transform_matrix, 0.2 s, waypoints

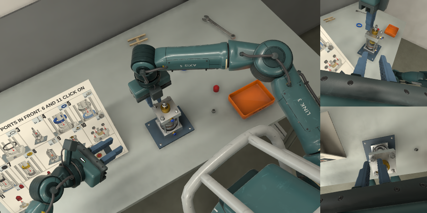R 515 12 179, 0 1 -100, 5 -100 -1, 18. L 422 180 223, 30 -83 -47, -94 -34 0, 28. Base. Camera 43 138 1019, 46 -14 -88, -47 -88 -11
right matrix: 0.999 0.045 0.003 0.515 0.045 -0.999 0.007 0.012 0.003 -0.007 -1.000 0.179; gripper: 0.018
left matrix: 0.162 -0.940 0.301 0.422 -0.444 -0.342 -0.828 0.180 0.881 0.001 -0.473 0.223; gripper: 0.028
base: 0.000 0.000 0.000

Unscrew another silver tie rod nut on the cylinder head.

right matrix: 1.000 0.007 0.002 0.517 0.007 -1.000 0.006 0.016 0.002 -0.006 -1.000 0.153
left matrix: 0.160 -0.940 0.300 0.422 -0.447 -0.340 -0.828 0.180 0.880 -0.001 -0.475 0.223
base: -0.001 0.000 0.000
